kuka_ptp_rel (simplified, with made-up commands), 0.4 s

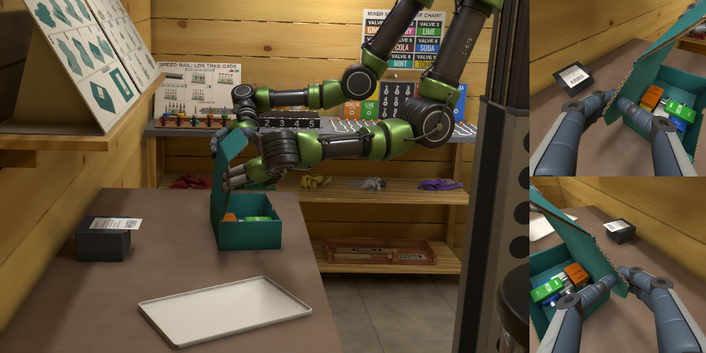R joints 10 22 62 59 -99 -1, 663 -122 983, 58 65 -48, 80 -58 18, 2, tips 0 -10 144, 12 6 146, -12 14 146. L joints 17 14 74 60 -101 2, 628 179 983, 66 -58 -48, -72 -67 -19, 2, tips 0 7 145, 12 -7 146, -12 -16 146. Torso joints 766. Base. Camera 646 1706 1422, -6 -96 -27, -100 5 3

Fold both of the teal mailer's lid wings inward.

R: PTP_REL {A1 -2.11, A2 -10.32, A3 14.18, A4 2.74, A5 8.64, A6 11.87}
R: GRIP(0.0)
L: PTP_REL {A1 -1.58, A2 -7.90, A3 9.60, A4 2.14, A5 9.00, A6 9.83}
L: GRIP(0.0)
L: SET_index({index_x 0.0, index_y 1.3, index_z -0.9})
